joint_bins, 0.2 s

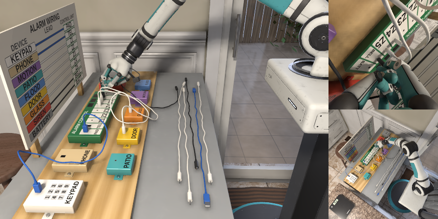R joints 30 55 81 69 36 -82, 751 -242 919, 62 27 -73, 78 -15 60, 17, tips 0 32 89, 9 2 144, -4 -9 126, -3 7 144, 17 4 104. Torso joints 734. Base. Camera 462 738 1377, 4 -87 -49, -100 -4 -1

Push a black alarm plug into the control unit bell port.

128 130 128 129 128 126 34 128 128 128 128 128 128 128 128 128 128 128 128 128 128 128 128 128 128 128
